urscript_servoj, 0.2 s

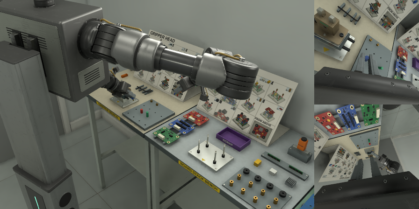R joints 53 80 -70 124 -42 12 55, 399 -310 1107, 19 68 -71, -97 26 -1, 21. L joints 55 17 -109 110 -6 -75 -55, 447 -8 952, 65 -27 -71, -4 -94 33, 11. Torso joints 926. Base. Camera -597 -877 1774, 69 47 -54, 56 -83 -1
servoj([0.9254, 1.4027, -1.2246, 2.1583, -0.7362, 0.2111, 0.9620]) # right
rq_move(206) # right
servoj([0.9532, 0.2954, -1.8956, 1.9268, -0.0970, -1.3145, -0.9566]) # left
rq_move(228) # left
set_torso([0.926])
set_base([0.000, 0.000, 0.0000])

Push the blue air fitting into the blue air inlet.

servoj([0.9253, 1.4024, -1.2248, 2.1562, -0.7365, 0.2122, 0.9609]) # right
servoj([0.9451, 0.3413, -1.9434, 1.9806, 0.1402, -1.3386, -0.7656]) # left
rq_move(255) # left
set_base([0.000, 0.000, 0.0004])
